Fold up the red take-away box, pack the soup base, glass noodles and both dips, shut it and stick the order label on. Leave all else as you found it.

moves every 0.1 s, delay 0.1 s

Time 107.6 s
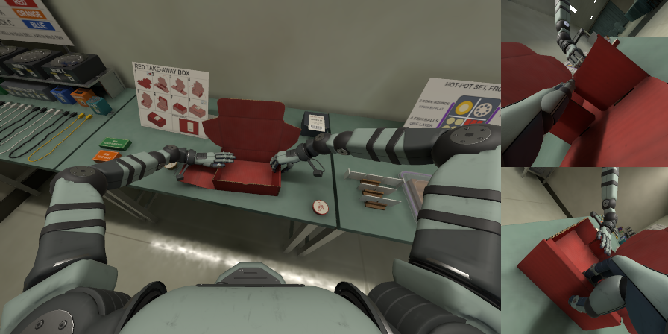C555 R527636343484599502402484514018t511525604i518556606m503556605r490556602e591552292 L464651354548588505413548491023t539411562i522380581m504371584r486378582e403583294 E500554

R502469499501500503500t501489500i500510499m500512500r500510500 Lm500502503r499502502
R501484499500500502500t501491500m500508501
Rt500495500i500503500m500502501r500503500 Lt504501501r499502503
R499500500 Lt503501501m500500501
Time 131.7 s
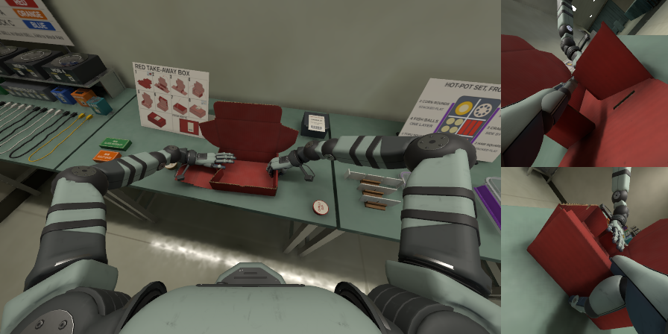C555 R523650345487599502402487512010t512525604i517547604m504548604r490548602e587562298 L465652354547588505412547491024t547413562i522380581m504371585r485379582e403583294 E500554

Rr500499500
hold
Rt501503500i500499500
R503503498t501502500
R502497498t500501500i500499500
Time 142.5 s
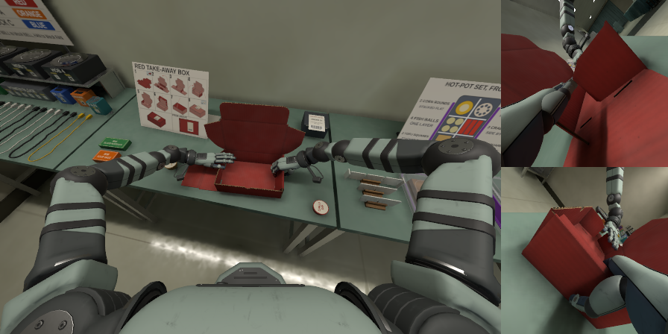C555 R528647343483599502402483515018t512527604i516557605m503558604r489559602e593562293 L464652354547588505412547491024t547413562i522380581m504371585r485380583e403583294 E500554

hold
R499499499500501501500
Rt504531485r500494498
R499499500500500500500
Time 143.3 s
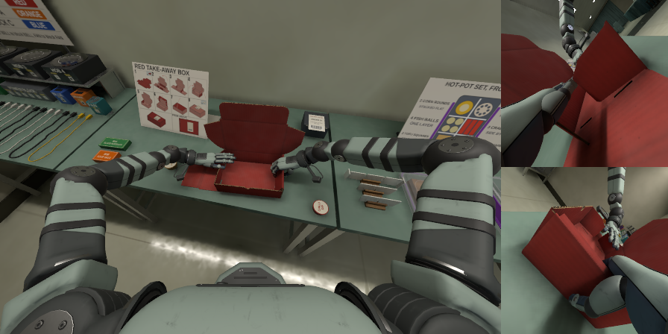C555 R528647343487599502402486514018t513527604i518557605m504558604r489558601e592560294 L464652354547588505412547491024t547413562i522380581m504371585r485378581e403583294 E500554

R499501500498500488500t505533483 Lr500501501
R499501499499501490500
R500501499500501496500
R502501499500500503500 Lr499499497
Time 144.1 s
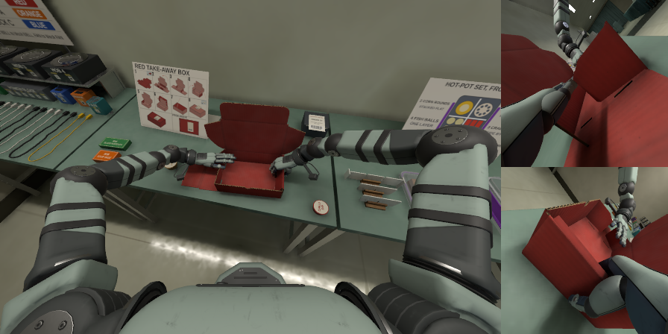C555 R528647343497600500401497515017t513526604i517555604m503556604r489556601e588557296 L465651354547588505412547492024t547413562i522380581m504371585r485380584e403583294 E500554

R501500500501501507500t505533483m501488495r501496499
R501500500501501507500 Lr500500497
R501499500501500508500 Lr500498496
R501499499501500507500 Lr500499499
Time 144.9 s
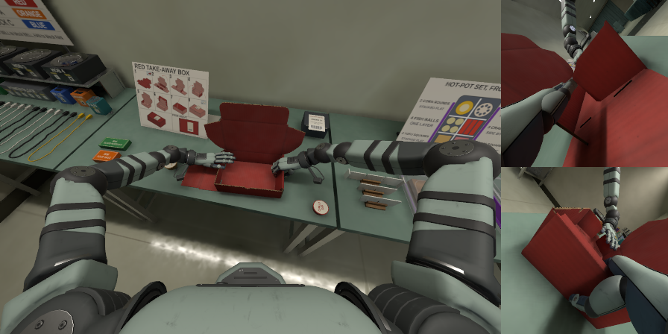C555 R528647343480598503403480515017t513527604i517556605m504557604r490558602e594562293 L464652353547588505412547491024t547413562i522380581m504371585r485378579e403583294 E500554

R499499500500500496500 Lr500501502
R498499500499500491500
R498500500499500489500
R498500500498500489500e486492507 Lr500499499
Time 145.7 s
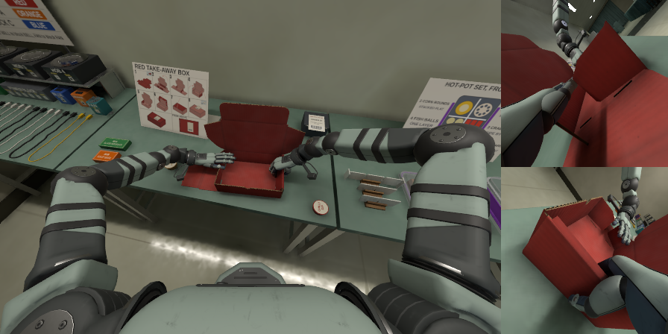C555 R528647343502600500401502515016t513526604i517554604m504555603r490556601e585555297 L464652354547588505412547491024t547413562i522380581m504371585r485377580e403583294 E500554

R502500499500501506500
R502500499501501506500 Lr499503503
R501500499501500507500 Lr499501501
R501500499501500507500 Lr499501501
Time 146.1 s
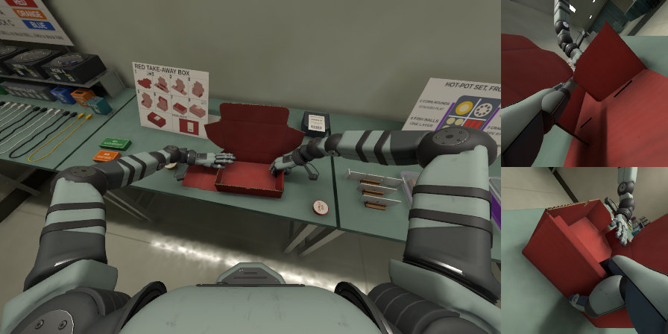C555 R528647343496600501401496515016t513526604i516554604m504555603r490556601e588557296 L464652354547588505412547491024t546413562i522380581m504371585r485379583e403583294 E500554

R501500499501500507500
R501500499501500507500
R501499500501500508500
R501499500501501507500
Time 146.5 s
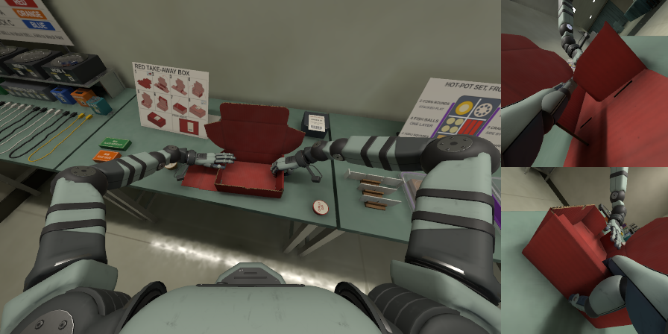C555 R528647343486599502402486514016t513527604i516555605m504556604r490556601e592561294 L464652354547588505412547491024t546413562i522380581m504371585r485379583e403583294 E500554

R500499500501501505500
Lr501500500
hold
hold
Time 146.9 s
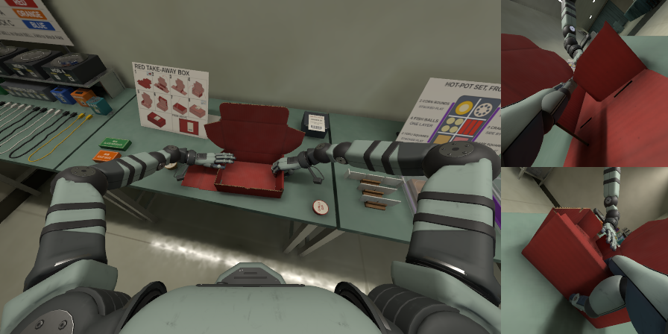C555 R528647343480598503403480515016t513527604i516555605m504556604r490557602e594563293 L464652354547588505412547491024t547413562i522380581m504371585r485379583e403583294 E500554

R499499500500500496500 L501502498
R498500500499500491500 L503501498r499500500
R498500500499500489500 L504501497
R498500499498501489500 L505500497
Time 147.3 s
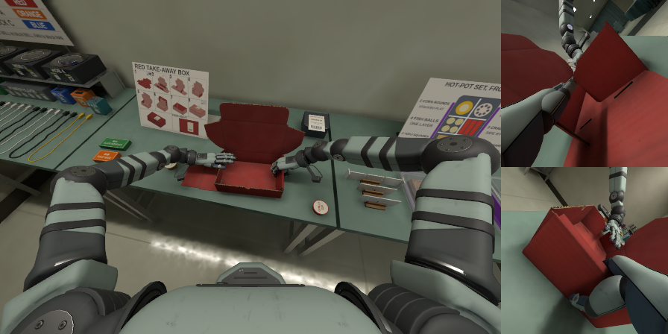C555 R528647343489599502402488514016t513527604i516555605m504556604r490557601e592560294 L465652353547588505412547491024t546413562i522380581m504371585r485379582e403583294 E500554

R498500499498501489500 L505498498t501501500
R498500499498500489500 L504497498
R499500499499500496500 L502497498
R501500499501500504500 Lt500500499
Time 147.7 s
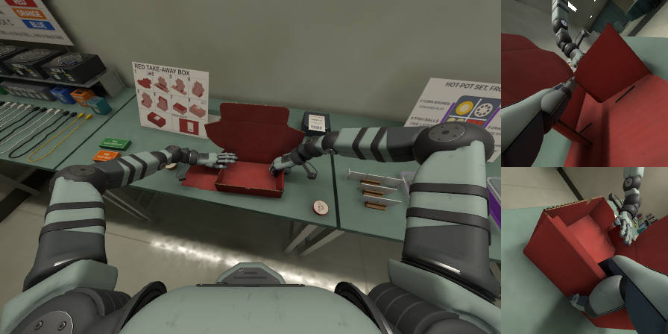C555 R528647343503600500401503514015t513527604i516554604m504555603r490555601e585555296 L467651353547588504412547490024t545413563i522380581m504371585r485379582e403582294 E500554

R502500498501501508500 L501498499t502500500
R502500498501501508500 Lt503501500
R502499499501500508500 Lt502501500
R501499499502500508500 Lt502501500
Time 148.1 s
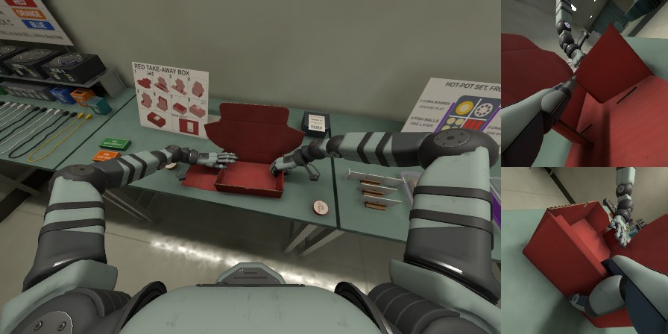C555 R528647343493600501401493515015t513527604i516554604m504555603r490555601e589557295 L467651353547588504412547490024t547413562i522380581m504371585r485379582e403582294 E500554

R501499499502500509500
R501499498501500509500 Lt504501500
R502498499501501509500
R501498499502501508500 Lt501500500
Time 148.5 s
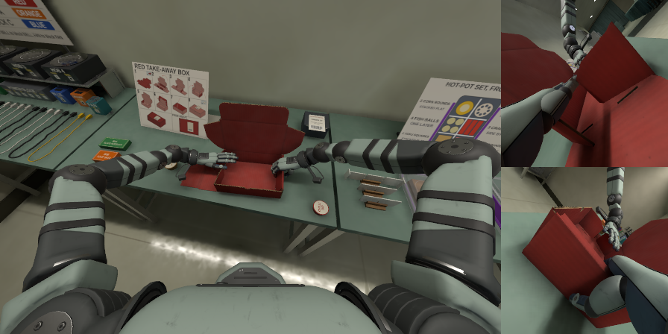C555 R528647342482598502403482514015t513528603i516555605m504555604r490556601e593562293 L467651353547588504412547490025t548413562i522380581m504371585r485379582e403582294 E500554

R501499499501500506500 Lt498499500
R500499499501500503500t505530485m500488494r500495498 Lt499499500
Lt498499500
hold
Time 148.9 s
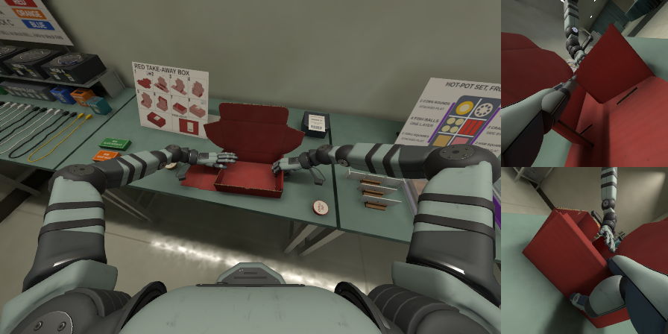C555 R528647342475597504404475514015t513529603i516555605m504556604r489557602e596564292 L467651353547588504412547490025t548413562i522380581m504371585r485379582e403582294 E500554

hold
Lt501500500
hold
R500497499 L501499498t499500500
Lt498499500
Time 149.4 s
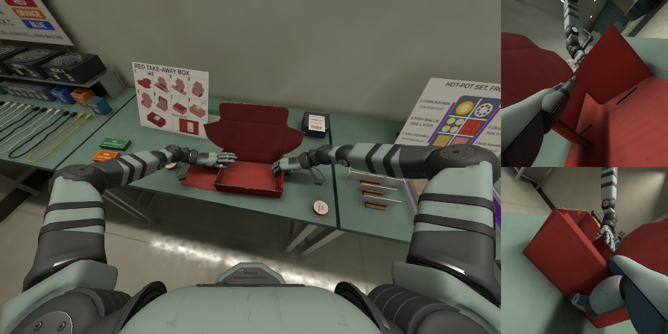C555 R528647342475597504404475514015t513529603i516555605m504556604r489557601e596564292 L467651353547588504412547490025t548413562i522380581m504371585r485379582e403582294 E500554

Lt497499500
Lt496499500
Rt504529486i500479491 Lt499500500
R500499499500500500500t503522491i501483494m500490496r500496499 L501498499t503501500
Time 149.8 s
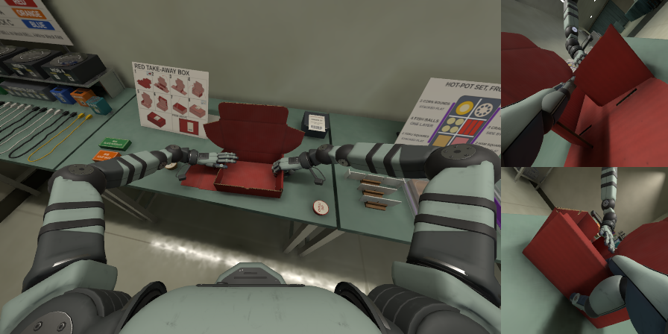C555 R528647342475597504404475514014t513529603i516555605m504556604r489557601e596564292 L467651353547588504412547490023t544412562i522380581m504371585r485379582e403582294 E500554

R499499499499500496500t501508498i501494499m500497499r500499500 L502488499
R499499499499501491500t501500500i501500500m500501500r500501500 L501476498e494488497
R498499499499501488500i499500500 L493468496e488482493
R498500498498500486500 L483466493500501500500e484481490
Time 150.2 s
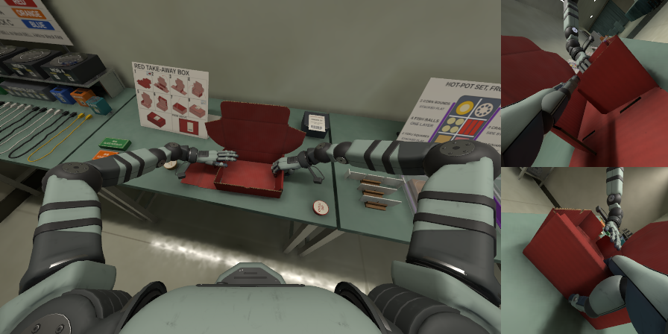C555 R528647342482598503403482514018t513526604i517557606m504557605r489557602e593561293 L467646352547588504412547490024t547413562i522380581m504371585r485379582e401579293 E500554

R498500499498500486500t500503499 L474466491t499500500
R499501499498500486500i500498499 L471469491500502500500
R499501499498500487500t499504499r500499500e480491508 L481481494
R499501499498500488500t499501500i501498500m500501501r500500501 L494493497
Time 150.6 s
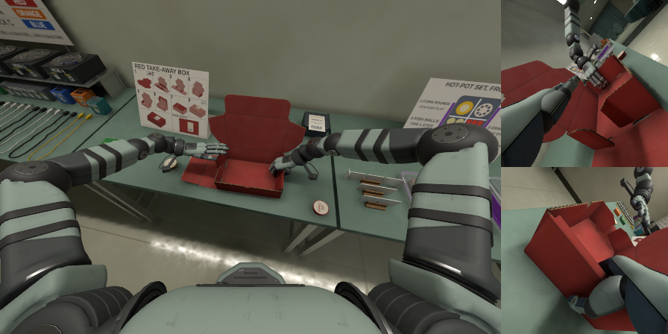C555 R528647343502600500401502515021t513524604i516558605m504558604r489558602e586554296 L458632350547588504412547492024t546413562i522380581m504371585r485379582e394570287 E500554

R500501500499500492500t500505499i501496499m499500500r500496501
Rt501511497i501493499m500498500r500495500 L501499499
Rt502515496i500491498m500496499
Rt501513496m500497499
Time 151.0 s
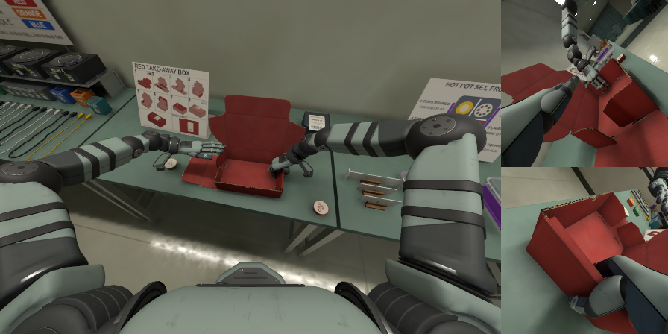C555 R528648343513599498402514515020t513525604i518557605m503558605r489556603e581552298 L456631349547588503412547492024t546413562i522380581m504371585r485379582e393569286 E500554

Rt501510497i500493498r501497499
Rt501506498i500495499m500499500
Rt500504499i500497499m500501500
Rt500503499r500499499
R500500498t500502500i500498500r500499500
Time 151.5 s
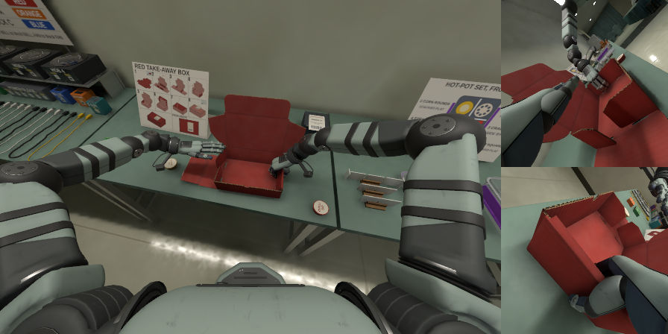C555 R528648343513599498402514514017t513526604i518556605m503557605r490555602e581552298 L456631349547588503412547492024t546413562i522380581m504371585r485379582e393569286 E500554

hold
Rt501505499r500499500
Rt501504499
Rt501503499i500498499
Rt500501500m500501501
Rt501510497i499494498m500498500r500498499
Rt503524491i499486496m500494498r500496499
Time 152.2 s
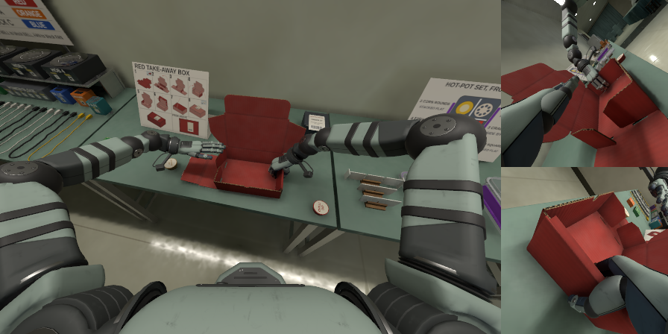C555 R528648342513599498402513514019t513525604i518556605m503558605r489555602e581552298 L456631349547588503412547492024t546413562i522380581m504371585r485379582e393569286 E500554

Rt505535481i499479492m500490496r501494498
Ri500479492r501494498
Rt504526484i500478490m501491497r500495498
Ri499477490
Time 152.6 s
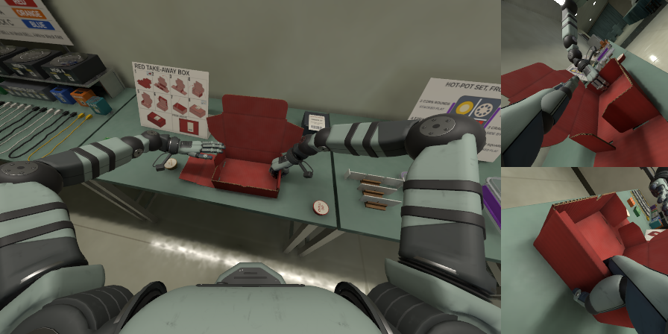C555 R528648342513599498402514514004t515536601i519552604m503553603r490552601e580552298 L456631349547588503412547492024t546413562i522380581m504371585r485379582e393569286 E500554

hold
Rt503527483m500492497
R501499499500501502500
R502499499501501506500
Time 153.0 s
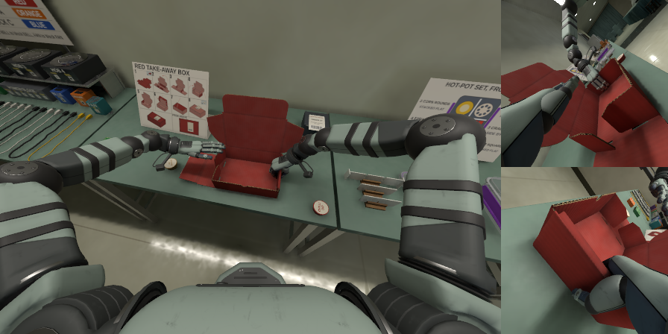C555 R528648342513599498402513514004t514535602i517551604m504552604r489551601e581552298 L456631349547588503412547492024t546413562i522380581m504371585r485379582e393569286 E500554

R502499499502500509500
R503499499502500511500
R502499499502500511500
R502499499502500511500t503526484r501496499
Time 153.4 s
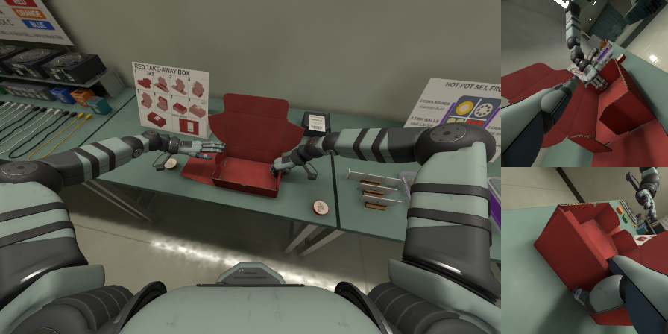C555 R528648342500600500401500515003t514536601i517552605m504552604r489551601e586555296 L456631349547588503412547492024t546413562i522380581m504371585r485379582e393569286 E500554

R502498498502500511500
R502499498502500511500
R502499499502500511500
R502499499501500511500
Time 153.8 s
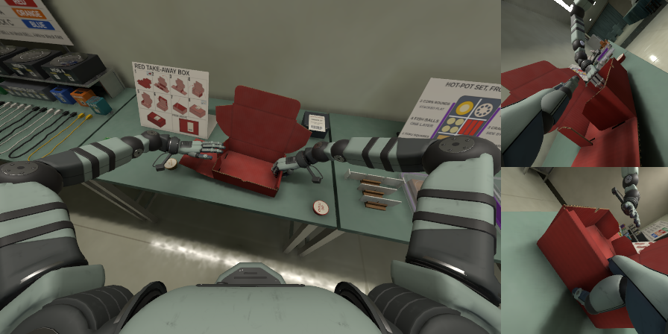C555 R528647342486599502402486515003t515536601i516552605m504551604r490550601e593560293 L456631349547588503412547492024t546413562i522380581m504371585r485379582e393569286 E500554

R501498499501500509500t502525485i500477489m500492496r500496499
hold
hold
hold
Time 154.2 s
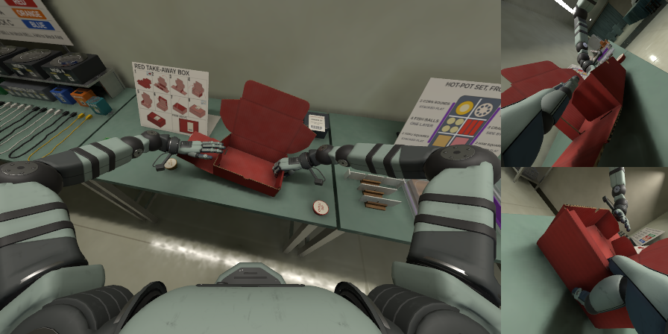C555 R528647342475597503404475514003t515536601i518552605m504551604r490549601e596564292 L456631349547588503412547492024t546413562i522380581m504371585r485379582e393569286 E500554

hold
R501499500501497499500 L513493492500497500500
R501498501501495497500 L525487486500494500500
R501498501500494496500 L530484483500493500500
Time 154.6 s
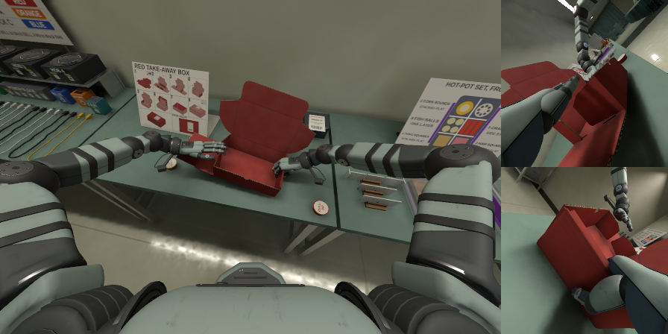C555 R529647343476597503404476512003t515536601i518552605m504551604r490549601e596564292 L460629347547588504412547490024t546413562i522380581m504371585r485379582e393568285 E500554

R501498500500493495500t501525486r501496498 L527485483500493500500
R501498501501493495500 L517490489
R500498502501493496500
R500500502500493496500
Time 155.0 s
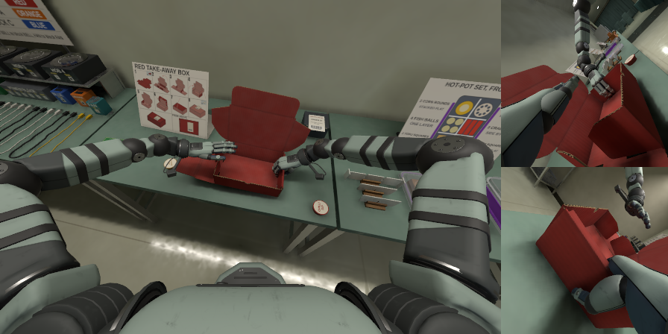C555 R529647344483599502401483502003t515536602i518551605m504551604r490549601e591561295 L469624343546588508413547483024t546413562i522380581m504371585r485379582e390564282 E500554

R500500501500493495500
R501500501501494495500
R501500501501494496500
R501501501500494496500
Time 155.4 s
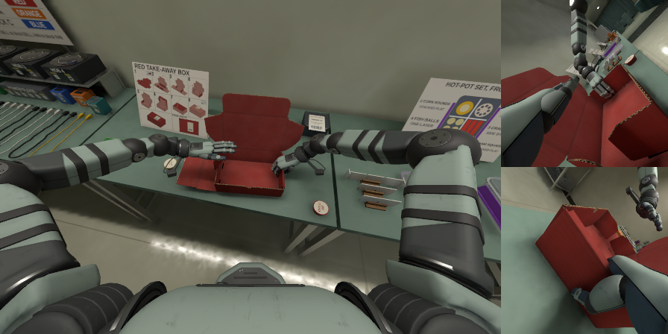C555 R530647344490600501401490493003t515536602i518551605m504551604r490549601e586559297 L469625343546588508413547483024t546413562i522380581m504371585r485379582e390564282 E500554

R500501501500494496500
R500500500500496497500t500525486m500492495
hold
hold
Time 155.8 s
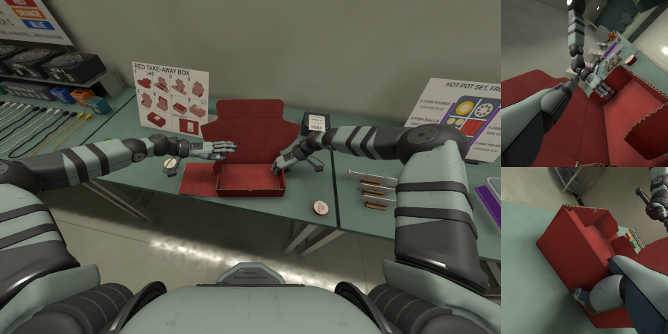C555 R530648345495600500401495486003t515536602i518551605m503550603r490549601e582558299 L469625343546588508413547483024t546413562i522380581m504371585r485379582e390564282 E500554

R501499499
Lt509506504i499503504m500502502
Lt519527518i498513513m500511510r501504505
Lt512553532i496521518m500522515r502512511
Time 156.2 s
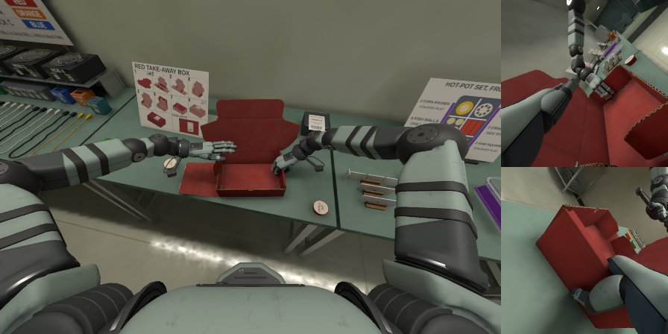C555 R530648345496600500401496486003t515535602i518551605m503550603r490549601e581558299 L469624343546588508413547483025t548414563i522380582m504372586r485379582e390564282 E500554

Lt483572538i496522516m500529515r504520515
Lt451573525i497518510m500525510r503522513
Lt457549511i499512506m500517505r502515508
Rt499524486 Lt471526499r501512505
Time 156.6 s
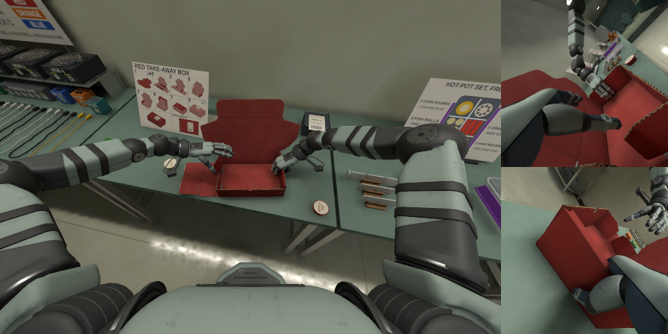C555 R530648345495600500401496486003t515535602i518551605m503550603r490549601e581558299 L469625343546588508413547483076t532494606i518407602m504404604r488401599e390564282 E500554

L501499499500499500500
R500499499500500501500t499521489i499481491r500497499 Lt494504498
R500501499500501503500t497515493i499485493m501495497r500498499 Lt497502499
R501503500500502505500t496510496i499487495m501496498
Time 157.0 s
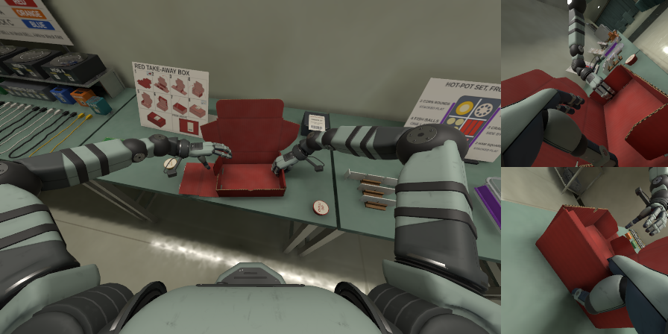C555 R530648345495600500401495486003t514535602i518551605m503550603r490549601e581558299 L469624343546588508414547482080t514510603i518411604m504410605r489410602e390564282 E500554

R501504500499503506500t496508497i499489496m501497498r500499500
R501506501498503506500t497507498i499490497m501498499
R501507500499502504500t498506498
R501508500t498506498i500493497m500499500 L500500500
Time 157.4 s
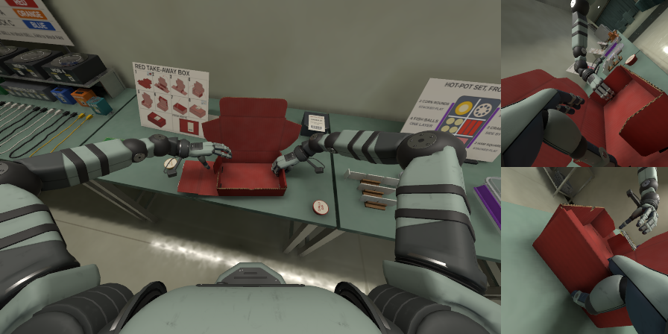C555 R529649346487599499401487489005t513532603i517550605m504550603r490549601e584562300 L469624343546588508414547482080t513511603i518411604m504410605r489410602e390564283 E500554

R502509500t499506498i500494498m500501500
R502510500i500495498
R502511499i499496499
R502511499t501508497i500494498m499500501
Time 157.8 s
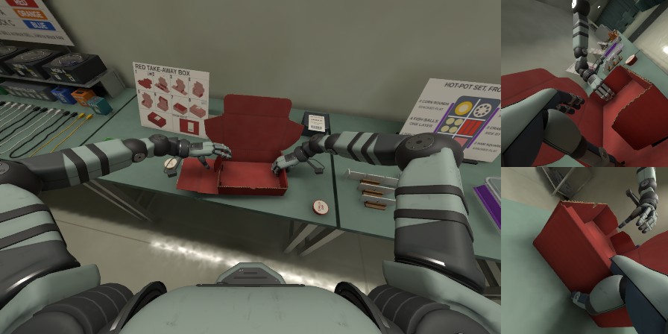C555 R529650347486599499401486490006t513532603i517549604m504551603r490549601e585564300 L469624343546588508414547482080t513511603i518411604m504410605r489410602e390564283 E500554

R502512499t501510497i500496499
R502513499499500500500
Rt501509497
hold
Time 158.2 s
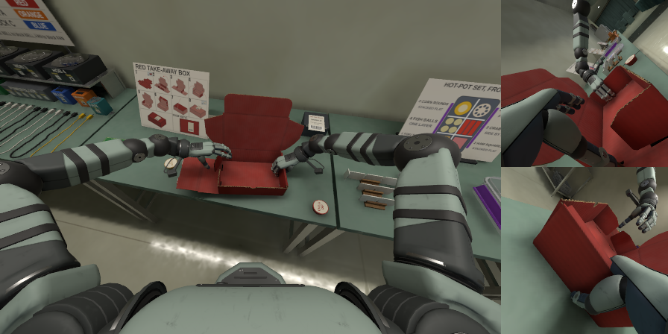C554 R529650347486599500402486489006t513532603i517549604m503551603r490549601e584564300 L469624343546588508414547482080t513511603i518411604m504410605r489410602e390564284 E500554

hold
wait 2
L517495494499501507500t500491502i500503501m500504500r500504500
L534490488498502514500t500488502i500507501m500508500r500507500
R503513498 L542488485498502517500t500486501i500510501m500510500r500510500e524470515
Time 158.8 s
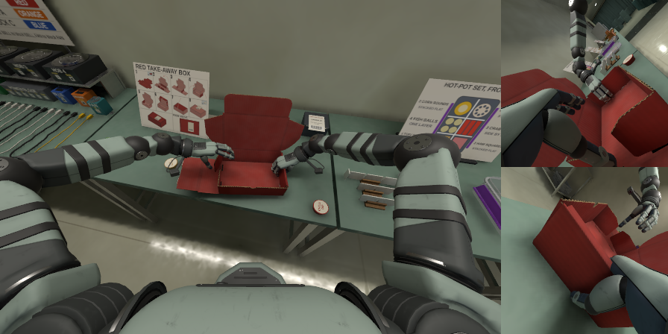C554 R530650347486599499402486489006t514531603i517549604m503551604r490548601e585564301 L473623342541591507411541483080t513507604i518413605m504412605r489412602e392563285 E500554

L541489484497502517500t500489500i500510500m500511500r500510500e528472516
L539489484497502517500t500497500i500510500m500511500r500511500e534470516
L539489484498502517500t500497500i500504500m500505500r500504500e541469516
L540489484498502517500t500498500i500499500m499500500r500504500e546470514
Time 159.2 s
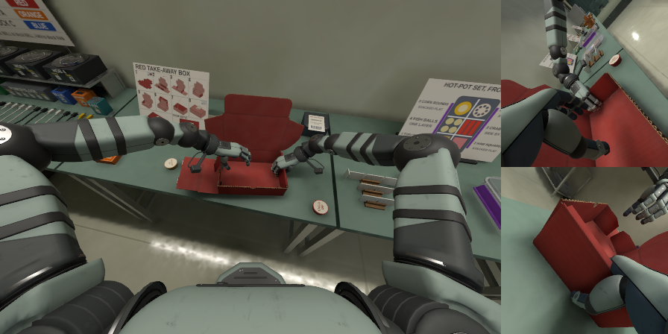C554 R529650347486599500402486489006t514531603i517549604m503551604r490549601e584564301 L488619335517599502403517485057t513495605i518426605m504426605r489425602e403550291 E500554

L541490484498502517500t500492500i500501500m500499500
L541496487498502515500t499500500i500501500m500502500r500501500
L542504490498502511500t500498500i500502500m500502500r500501500
L538512494499501506500t500503500i500502500m500502500
